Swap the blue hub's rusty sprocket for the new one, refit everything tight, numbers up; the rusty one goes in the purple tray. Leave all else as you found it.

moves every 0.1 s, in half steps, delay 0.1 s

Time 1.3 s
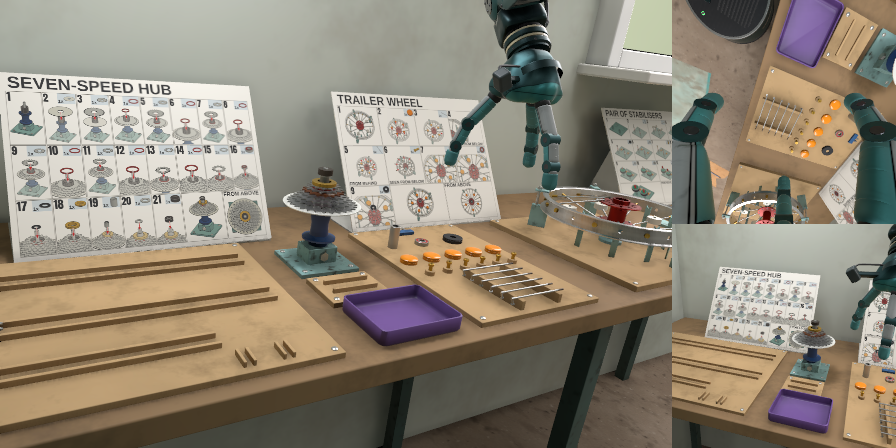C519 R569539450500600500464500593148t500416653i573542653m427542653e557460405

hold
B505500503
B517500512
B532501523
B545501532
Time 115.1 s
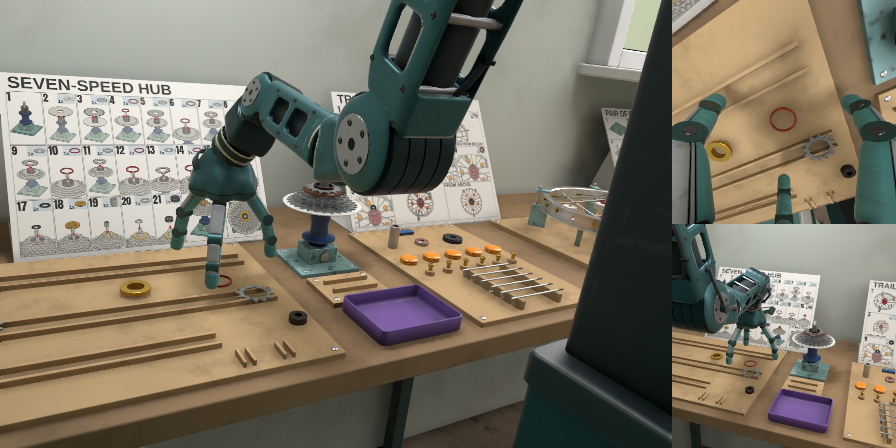C519 R467583442500600500589500455148t500417653i571541653m429541653e516524377

hold
hold
R501496503t500511500i495497500m505497500
R503490504t500513500i490494500m510494500
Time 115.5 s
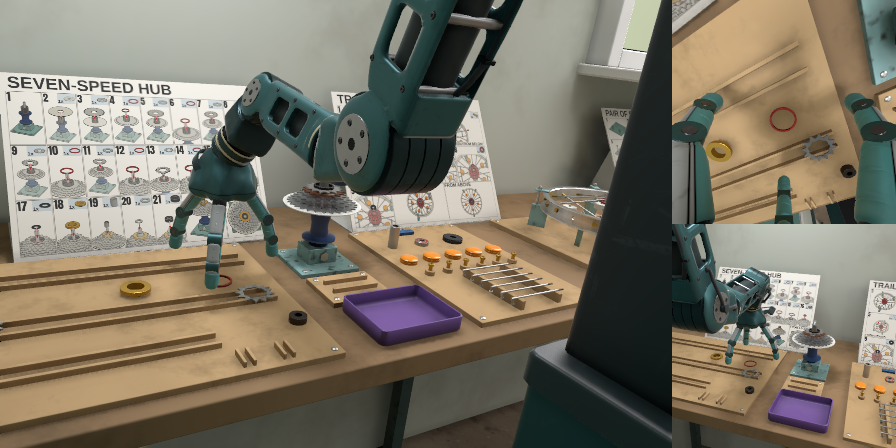C519 R467583442500600500589500455148t500416652i573542652m428542652e516524377

R506480506t500511500i490494500m510494500
R510472507500502500500t500507500i490494500m509495500
R514462512t500505500i490494500m510494500
R517454516t500504500i490494500m510494500
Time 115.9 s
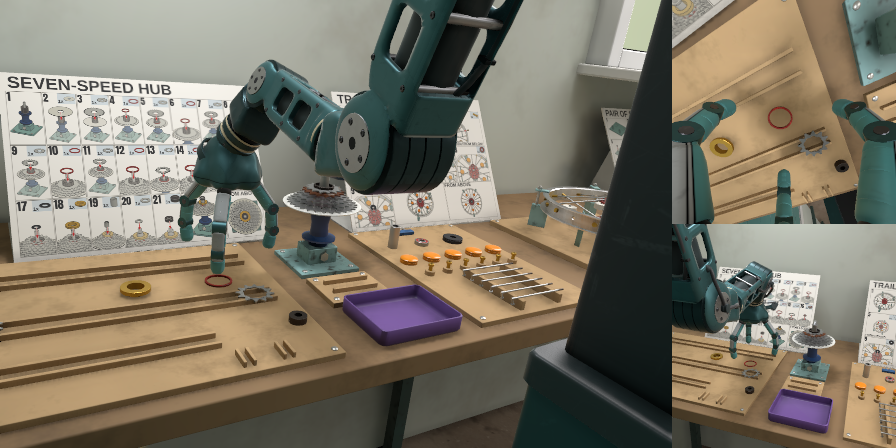C519 R469578444500600500589500454121t500431653i559534653m441534653e516523377

R517448518498502499500t500505500i490494500m510494500
R517444518t500507500i490494500m510494500
R519442519500504500500t500508500i490494500m510494500
R522444518t500509500i490494500m510494500
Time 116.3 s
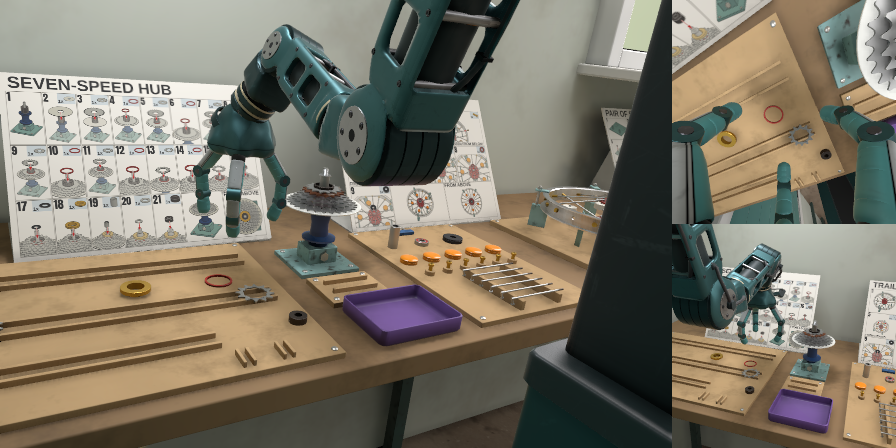C519 R473566448500600500588500453096t500438653i547527653m453527653e516522381

R523446521t500509500i490494500m510494500
R524448524498502499500t500509500i490494500m510494500
R525448525498504499500t500508500i495497500m505497500
R529450527500504500500t500511500i496498500m504498500
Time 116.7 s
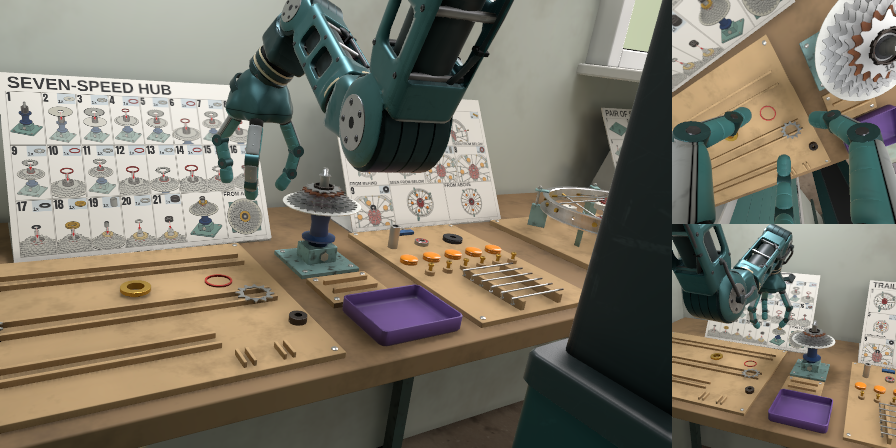C519 R478554452500600500587500451070t500450653i535520653m465520653e517520386

R532454529500504500500t500505500
R533458531501504498500t500503499i493496498m507496498
R536464535501504498500t500503500i499500500m501500500
R541472538498504499500t500502500i499499500m501499500
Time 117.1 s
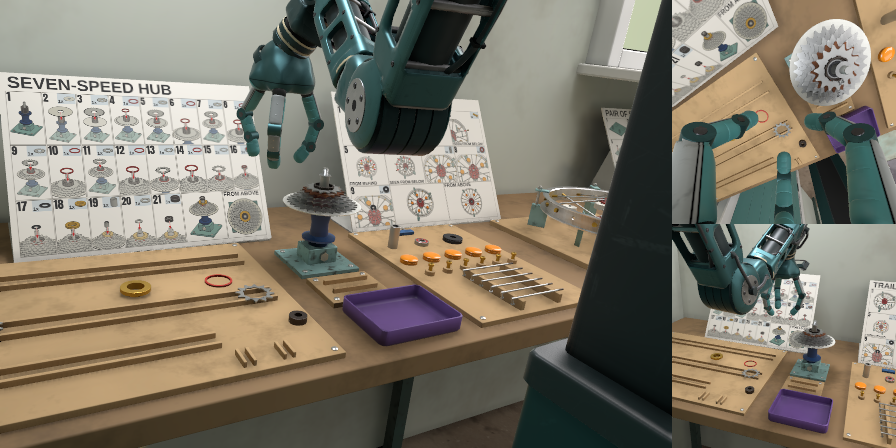C519 R485545459500600501586500448058t500457652i530517652m470517652e517517392

R545486540498506499500t500507499i495497499m505497499
R546498542500506500500t500503500i502501500m498501500
R546504542500506500500t500502500
R543508539500504500500
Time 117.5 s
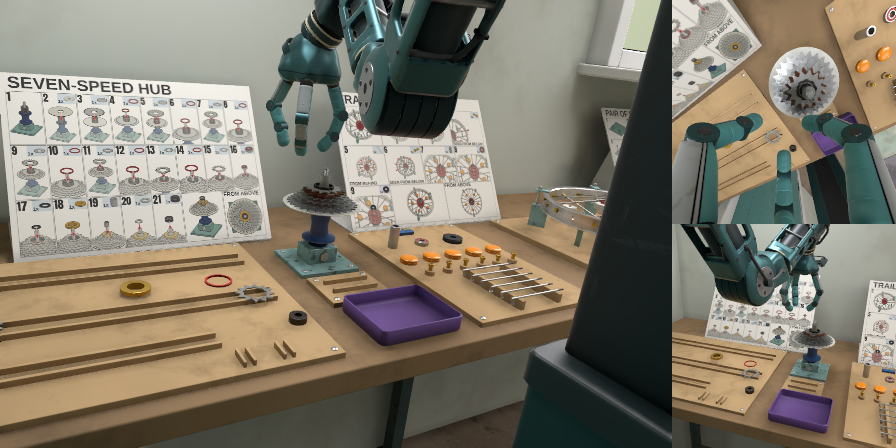C519 R493542466500600500584500445052t500463652i528516652m472516652e520514399

R536512535502504501500
R531516528
R522524518501502498500
R510530510501502498500
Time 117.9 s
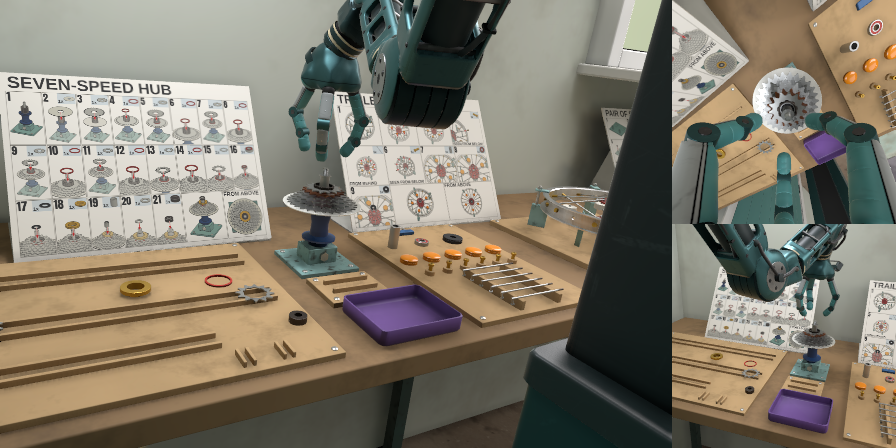C519 R502545475500600500582500443058t500462652i532519652m468519652e524511403

R504536505
R502536501
R500536500
R500534500
